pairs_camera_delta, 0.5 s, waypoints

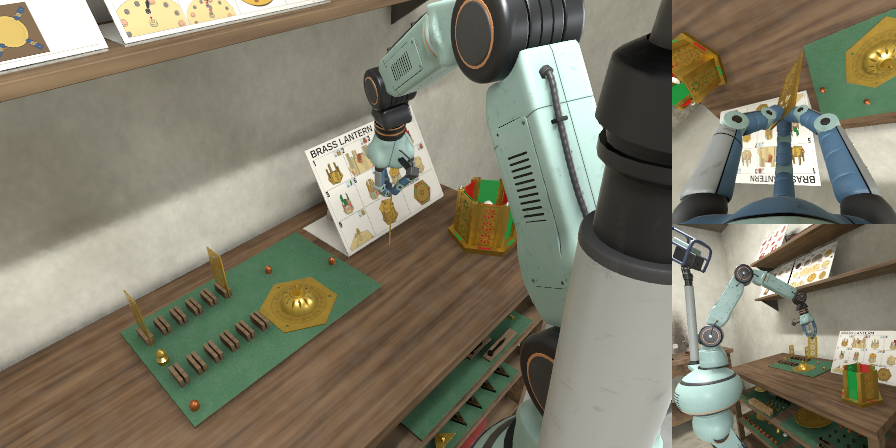R 117 -75 1002, 9 68 73, -99 -3 14, 0, tips 0 -9 146, 5 3 145, -6 4 145. Base. Camera 1587, -5 -82 -57

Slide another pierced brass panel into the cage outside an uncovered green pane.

position x=+115 y=-42 z=+27 rotation rx=+1.4 ry=+11.4 rz=+6.4 grip=+18 thumb thumb_x=+0 thumb_y=+20 thumb_z=-12 index index_x=-23 index_y=-14 index_z=-20 middle middle_x=+23 middle_y=-14 middle_z=-20
